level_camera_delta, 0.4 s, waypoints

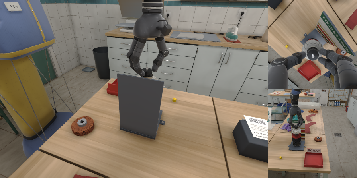R 53 208 465, -1 100 0, -90 -1 -44, 40, tips 0 -32 176, 15 31 178, -15 31 178. Camera 460, 1 54 84, 100 -1 0

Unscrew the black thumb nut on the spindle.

R500501498500592500501t500500500i500500500m500500500
